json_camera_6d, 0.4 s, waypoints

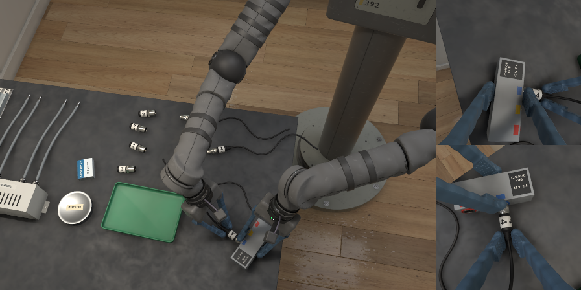R 14 223 1171, 38 63 67, -62 72 -32, 11. L 91 255 1133, -37 65 66, -78 -60 15, 48. Camera 1167, -7 -44 -90
{"right": {"position": [0.014, 0.223, 1.171], "rotation": [0.682, 0.296, -0.669, -0.622, 0.716, -0.317], "gripper": 0.011}, "left": {"position": [0.091, 0.255, 1.133], "rotation": [-0.498, 0.462, -0.733, -0.782, -0.605, 0.150], "gripper": 0.048}}

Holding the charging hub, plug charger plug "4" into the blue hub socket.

{"right": {"position": [0.015, 0.223, 1.171], "rotation": [0.692, 0.285, -0.663, -0.607, 0.727, -0.321], "gripper": 0.000}, "left": {"position": [0.090, 0.254, 1.133], "rotation": [-0.493, 0.464, -0.736, -0.776, -0.617, 0.131], "gripper": 0.039}}
